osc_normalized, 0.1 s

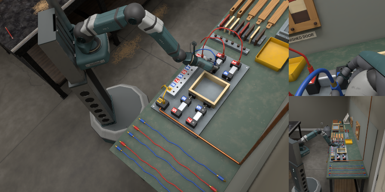R 732 -252 908, 78 27 -57, 33 -95 0, 3, tips 16 34 107, 19 58 109, 7 45 63. Base. Camera 326 -1014 2100, -3 50 -87, 96 -22 -16

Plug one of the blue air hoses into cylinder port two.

[0.001, 0.002, -0.018, 0.000, 0.000, 0.000, 0.99, 0.000, 0.000, 0.000, 0.000, 0.000, 0.000, 0.000, 0.000, 0.000, 0.000, 0.000, 0.000]
